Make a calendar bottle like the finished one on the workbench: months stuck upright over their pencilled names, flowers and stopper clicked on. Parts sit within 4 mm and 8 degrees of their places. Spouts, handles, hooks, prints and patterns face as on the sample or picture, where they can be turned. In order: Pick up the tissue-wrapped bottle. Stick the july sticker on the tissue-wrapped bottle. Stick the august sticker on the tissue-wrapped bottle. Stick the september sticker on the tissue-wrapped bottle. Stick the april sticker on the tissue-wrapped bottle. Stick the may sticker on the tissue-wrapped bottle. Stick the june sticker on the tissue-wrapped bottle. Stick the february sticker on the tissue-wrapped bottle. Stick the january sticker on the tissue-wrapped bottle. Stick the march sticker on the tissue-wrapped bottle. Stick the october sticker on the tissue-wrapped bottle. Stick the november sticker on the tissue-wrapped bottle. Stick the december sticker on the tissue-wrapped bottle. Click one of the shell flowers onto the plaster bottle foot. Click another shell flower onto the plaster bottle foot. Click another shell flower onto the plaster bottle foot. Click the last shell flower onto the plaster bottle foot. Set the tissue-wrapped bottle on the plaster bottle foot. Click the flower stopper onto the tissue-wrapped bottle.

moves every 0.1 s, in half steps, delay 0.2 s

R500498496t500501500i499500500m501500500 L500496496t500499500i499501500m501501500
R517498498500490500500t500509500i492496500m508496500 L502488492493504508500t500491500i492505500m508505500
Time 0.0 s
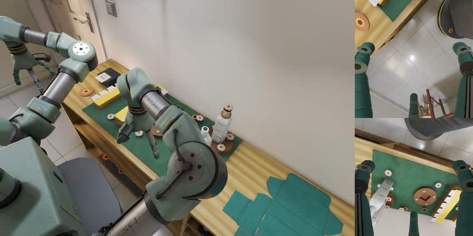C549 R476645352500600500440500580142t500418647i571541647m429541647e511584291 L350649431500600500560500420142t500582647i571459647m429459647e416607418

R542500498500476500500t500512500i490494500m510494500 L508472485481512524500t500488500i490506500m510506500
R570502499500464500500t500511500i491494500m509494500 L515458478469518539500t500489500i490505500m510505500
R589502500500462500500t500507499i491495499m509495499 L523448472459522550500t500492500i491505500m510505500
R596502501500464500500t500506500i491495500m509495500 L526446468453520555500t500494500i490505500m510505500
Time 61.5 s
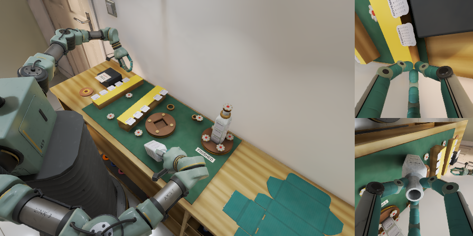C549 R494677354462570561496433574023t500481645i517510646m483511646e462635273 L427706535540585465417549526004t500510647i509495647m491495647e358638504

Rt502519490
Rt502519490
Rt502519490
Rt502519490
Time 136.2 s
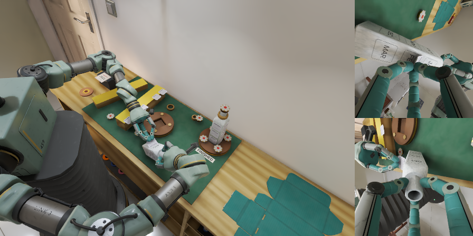C549 R494677355461571559507566426023t500481646i517511646m483511646e462632275 L476690384546555430586454521001t500508646i508496646m493496646e412653485

Rt502513494 L505510489523498516500e548464467
Rt502513494 L504506491517500511500e538472472
Rt502513494 L503504492512500508500e528478480
Rt502514493i482489490m521489488 L500504493508500506500
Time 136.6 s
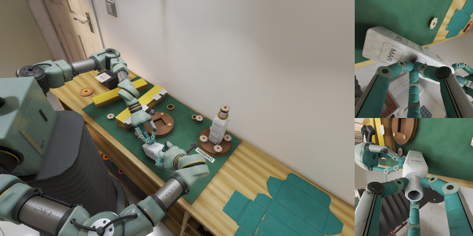C549 R494677355462571559507566426023t500481646i517511646m483511646e462632275 L477693383541569440590459515001t500508646i508496646m493496646e420647480

Rt502516492i479488488m523487486 L501504496
Rt502518491i477486486m526486484
Rt502519490i476486485m527485482
Rt502519490
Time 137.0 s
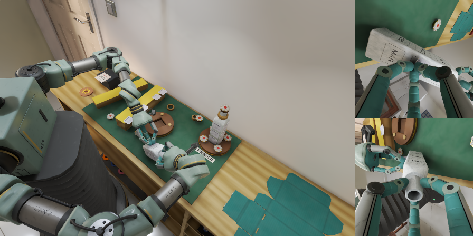C549 R495677354462571559507566426023t500481646i517511646m483511646e462632274 L478694382539572443591461513001t500508646i509496646m493497646e422645478

Rt502519490i477487486 L497498501
Rt502519490i478487487 L493496503
Rt502519490 L491494506
Rt502519490i477487486 L492496509
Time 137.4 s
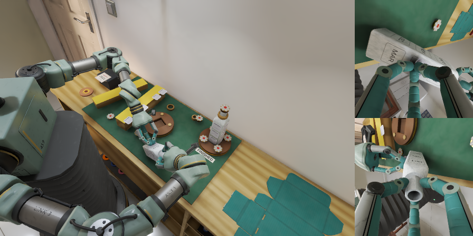C549 R495677354462571559507566426023t500481646i517511645m484511646e462632274 L477693382539572443591461513001t500508646i509496646m493497646e422645478

Rt502519490 L492498509
Rt502513493i483491491m520489488
Rt502513494i484491492m520490489 L495498504
Rt502514494i482490491m521489488
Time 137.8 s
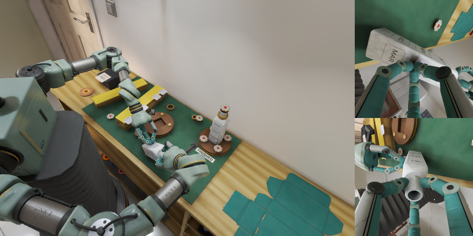C549 R494677355461571559507567426023t500481646i517511646m483511646e462632275 L477693383539572443591461513001t500508646i509496646m493497646e421645479

Rt502516492i479488489m523488486 Li495502498m503501498
Rt502519490i477487486m525486483 L496498502
Rt502519490i475486485m527486483 L498498499t500499499i498501499m502501499
Rt502519490 L502500494t500501500i501500500m501500500
Rt502519490 L501506496t500502500i502499500m499499500
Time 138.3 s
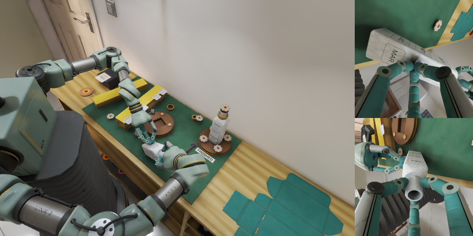C549 R494677355461571559507567426023t500481646i517511646m484511646e462632275 L477694383539572443591461513001t500508646i509495646m492497646e421646479

Rt502513494i483490491m520489489 L496512502t500503500i503499500m497498500
Rt502515493i482489490m522488487 L491518511t500504500i503498500m496497500
Rt502513493m520489488 L486524517t500508500i507495500m493493501
Rt502513494i483490491m520490489 L482524527500500500500t500511500i512492499m489489501
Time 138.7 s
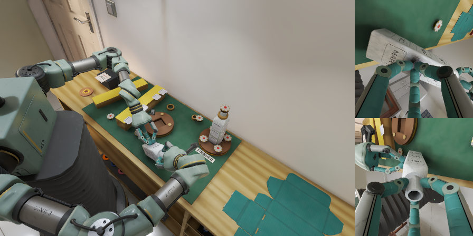C549 R494677355462571559507567426023t500481646i517511646m483511646e462632275 L477695383539572442591461513006t500511646i511495647m490498645e421647479

Rt502513494 L479514532497500498500t500511500i509494500m491489501
Rt502515493i481489489m522488487 L476494532492500494500i504497500m494495500
Rt502513494i483490491m520490489 L473480533485500490500t500501501m499499501
Rt502515492i480489489m522488486 L477476538489494502500i499500501
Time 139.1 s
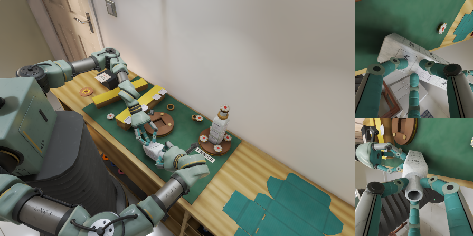C549 R494677355462571559507567426023t500481646i517511646m483511646e462632275 L474698388540571442591461514030t500523646i520489646m480488646e415649484

Rt501513494i483490491m520490489 L483478539499484526500t500499500m501501500e486466517
Rt502514493i482489490m521489487 L492480545512472551500e517442499
Rt502516492i479488488m523487485 L497482555519462565500e534432485
Rt501513494i483490491m520490489 L499486567524454572500e537430481
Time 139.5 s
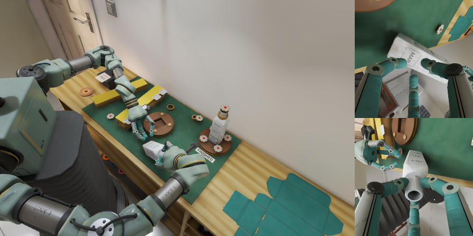C549 R494677355462571559508566426023t500481646i517511646m483511646e462632275 L471695394539571441592467521030t500523647i520488647m480488647e411645488

Rt501513494 L498484575528448569500
Rt501513494 L496486582533446566500
Rt501513494 L495486586538444562500
Rt502514493i482489490m521489488 L499488588543442558500
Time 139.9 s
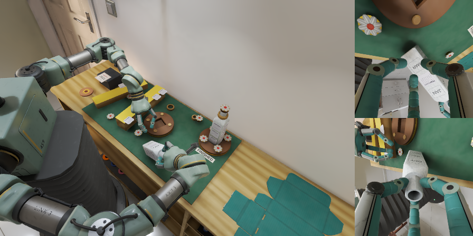C549 R494677355461571559507566426023t500481646i517511646m483511646e462632275 L470693407518590461589502545030t500523646i520489647m480488646e416633485

Rt502516492i479488488m523487486 L499490588546440553500
Rt502513494i483490491m520490489 L500492587550440548500
Rt501513494 L499494584554440541500
Rt501513494 L498498578559440537500
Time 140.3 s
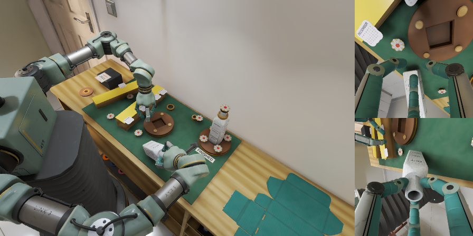C549 R494677355461571559507566426023t500481646i517511646m483511646e462632275 L469692424493599487564514576030t500523646i520489647m480488646e423623478

Rt502513494 L498502571564442533500
Rt502513494 L497510558562448527500
Rt502513494 L498518542553458518500
Rt502513494 L497520527538472511500
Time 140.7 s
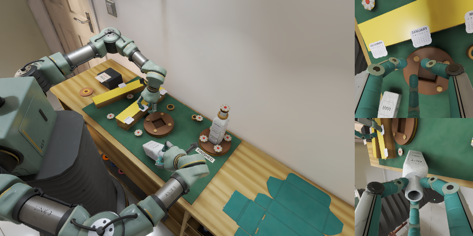C549 R494677355461571559507566426023t500481646i517511646m483511646e462632274 L469692438470594516530494595030t500523646i520489647m480488646e432617467

Rt502513494
Rt502513494 L495504504509496501500
Rt502513494
Rt502513494
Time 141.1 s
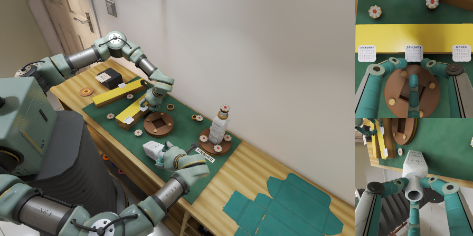C549 R494677355461571559507567426023t500481646i517511646m483511646e462632274 L468695443460587529516475596030t500523646i520489647m480488646e436618461

Rt502513494
Rt502513494 L493506503
Rt502513494 L486522507499502502500
Rt502513494 L479532513
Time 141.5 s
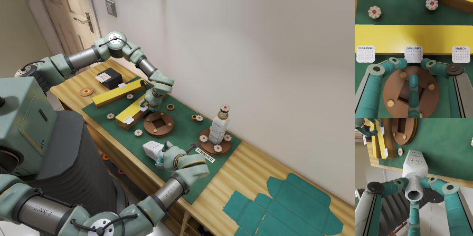C549 R494677355462571559507567426023t500481646i517511646m483511646e462632274 L468695443460587530516474595030t500523646i520489647m480488646e436618461

Rt502513494 L479534513
Rt502514493i482490490m521489487 L482528512
Rt502516492i479488488m523487486 L484524509
Rt502518490i477487486m526486483 L488516507t500499500i497502499m502501500
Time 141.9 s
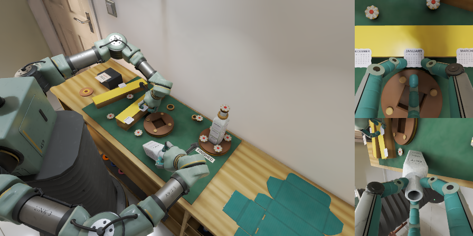C549 R494677355461571559507567426023t500481646i517511646m483511646e462632274 L465700445459586530517475595030t500523646i520489647m480488646e435622464

Rt502513494i483490491m520490489 L491508503t500497499i495503498m504503498
Rt502513494 L493500503t500495500i496502500m504502500
Rt502513494 Lm503502500
Rt502513494 L496496502t500496501i497501501m502501501
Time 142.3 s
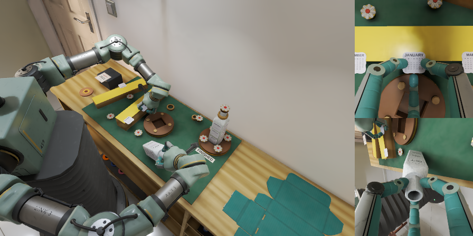C549 R494677355462571559507567426023t500481646i517511646m483511646e462632274 L464703446459586530517475595025t500521646i518490646m483490646e434623465

Rt502513494 L499496502t500496500i496502500m503502500
Rt502513494 L500496500t500497499i495503498m504502499
Rt502514493i482490490m521489487 L505496496t500497498i494503497m505503498
Rt502516492i479488488m523487485 Lt500497499i495502498
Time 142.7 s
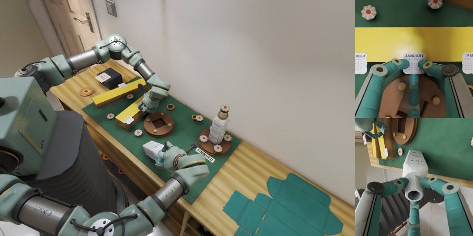C549 R494677355461571559507567426023t500481646i517511646m483511646e462632274 L464703446459586530517475595017t500516647i515492647m486492646e434623465

Rt502518490i477487486m526486483
Rt502517492i479488488m524487485 L498498499t500500502i501500502m500500502
Rt502513494i483490491m520490489 Lt500498501i499500502m501501502
Rt502513494 Lt500497501i498501502
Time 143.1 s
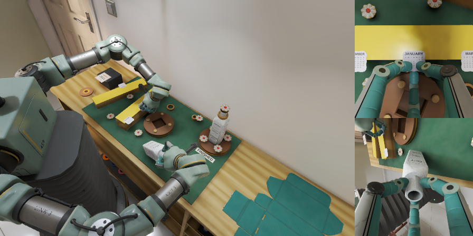C549 R494677355461571559507567426023t500481645i517511646m483511646e462632274 L465703445459586530517475595008t500513645i510494645m490494645e435623464

Rt502513494 Lt500495500i496502500m504502500
Rt502513494 Lt500495500i495503500m505503500
Rt502513494 Lt500500499i500500499m506503499
Rt502513494 Lt500498499i497501499m504502498
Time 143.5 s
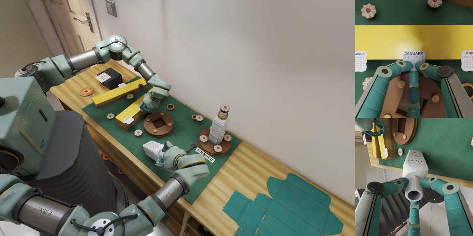C549 R494677355461571559507567426023t500481646i517511646m483511646e462632274 L465702445459586530517475595006t500510647i509495647m490494647e435623464

Rt502513494 Lt500495498i495503497m506503496
Rt502513494 L494498501t500495498
Rt502515493i481489490m522488487 L493494503
Rt502517491i478487487m524487484 L492490504
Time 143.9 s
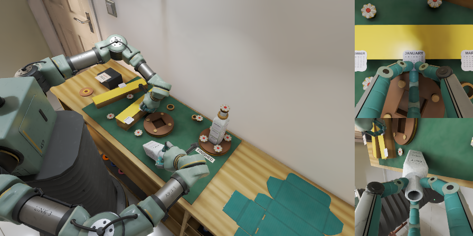C549 R494677355461571559507567426023t500481646i517511646m483511646e462632274 L465702445459586530517475595003t500509647i508496647m491495647e435623464

Rt502513494i483490491m520489489 L492484504
Rt502513494 L493474503
Rt502514493i482490490m521489487 L498460499
Rt502516492i479488488m523487485 L501456496488510499500
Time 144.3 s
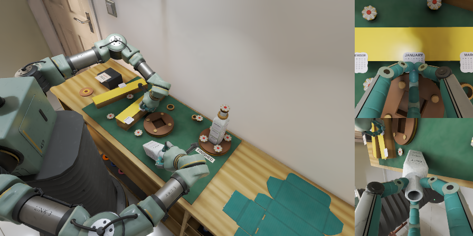C549 R494677355461571559507567426023t500481646i517511646m483511646e462632274 L464701446459586530517475595001t500508646i507497646m492495646e434621465

Rt502515493i481489490m522488487 L502458489471530500500
Rt501513494i483490491m520490489 L501464481455552499500
Rt501513494 L502470472445566497500
Rt502514493i482489490m521489487 L503474463442574493500
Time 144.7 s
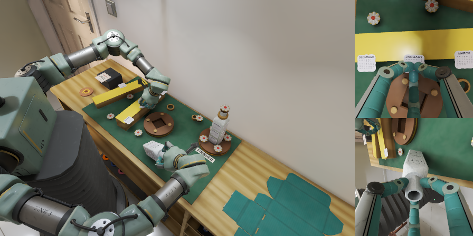C549 R494677355461571559507567426023t500481646i517511646m483511646e462632274 L464694445462589525527485595001t500508646i507497646m492495646e431617468

Rt502516492i479488488m523487485 L506478456443576488500
Rt502518490i477487486m526486483 L506478451446578483500m504503498
Rt501513494i483490491m520490489 L507478447448578480500
Rt501513494 L508476445452580475500
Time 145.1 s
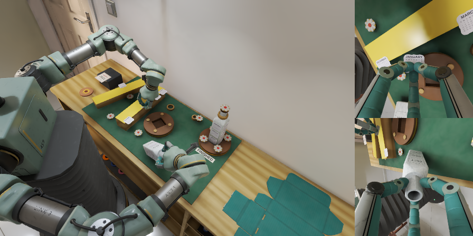C549 R494677355462571559507567426023t500481646i517511646m483511646e462632274 L466690437474596507566513574001t500508646i507497646m492495646e425617475

Rt502514494i482489491m521489488 L508476441455580470500
Rt502516492i479488488m523487486 L510476439458580465500
Rt502518490i477487486m525486483 L508478438461580462500
Rt502517491i479488487m524487485 L510478439465578459500
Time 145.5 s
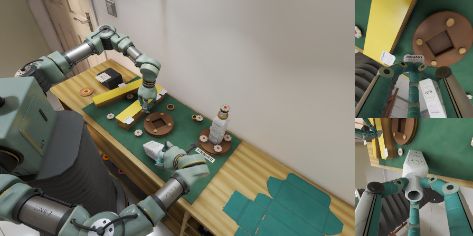C549 R494677355461571559507567426023t500481646i517511646m484511646e462632274 L468686427488598487595515529001t500508646i507497646m492495647e421619480

Rt501513494i483490491m520490489 L509478436468578454500
Rt501513494 L510478435471576449500
Rt502514494i482489491m521489488 L508478433473576446500
Rt502516492i480488488m523487485 L510478435477574441500
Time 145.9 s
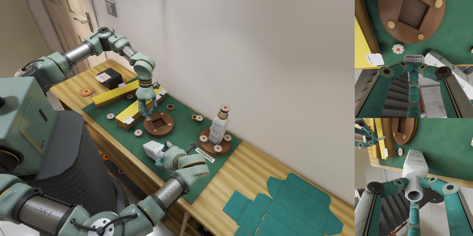C549 R494677355461571559507566426023t500481645i517511646m483511646e462632275 L471683415503595469597491480001t500508646i507497646m492495647e418624483

Rt502518490i477486486m526486483 L510480435481570439500e496528507
Rt502517491i479487487m524487485 L512480436484568434500e497530505
Rt502514494i482489491m521489488 L511480437486566431500e498532503
Rt501513494i483490491m519490489 L508484438490564428500e498536503
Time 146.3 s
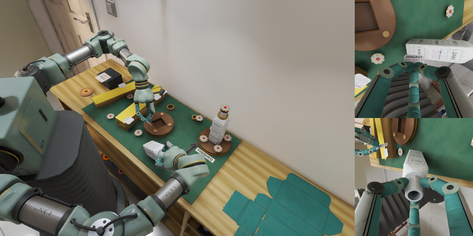C549 R494677355461571559507566426023t500481645i517511646m484511646e462632275 L473679403517586452570455444001t500508646i507497646m492495647e416628484

Rt502514494i482489491m521489488 L508482441492560425500
Rt502513494i483490491m519490489 L507484442495556422500
Rt502515493i480489489m522488487 L509486443497552421500
Rt502514493i482490490m520489488 L510488446500548418500
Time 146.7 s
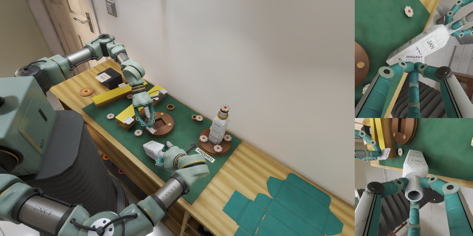C549 R494677355461571559507567426023t500481646i517511646m484511646e462632275 L476676392531572437518431430001t500508646i507497646m492495647e416634485

Rt502513494i483490491m519490489 L510490449503544416500
Rt502513494 L508496455506538420500
Rt502513494 L508500460506530430500
Rt502513494 L506504470505520450500
